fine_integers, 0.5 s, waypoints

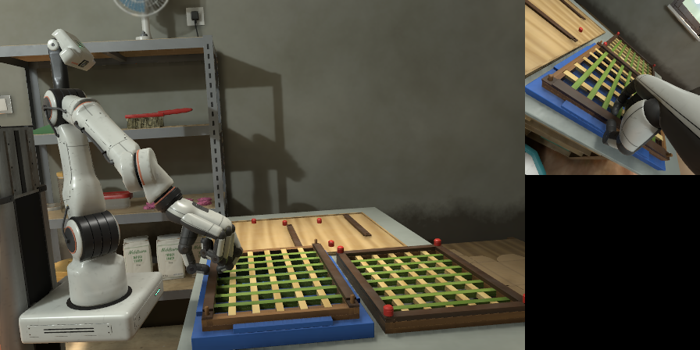R 416 -167 816, 1 0 -100, 99 12 1, 4, tips 25 48 155, 25 83 157, 9 64 90, -14 61 80, -31 59 73. Base. Camera 593 -1077 1171, -6 99 -14, 100 5 -6
41562,-16739,81562,20726,23452,126,418,2457,4809,15475,2546,8336,15667,904,6379,8954,-1401,6063,7974,-3140,5947,7278,0,0,0

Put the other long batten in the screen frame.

41763,-16470,82746,20726,23455,104,1105,2447,4390,15465,2443,8860,15663,904,6329,9355,-1401,5963,8324,-3140,5947,7528,-18,-51,0
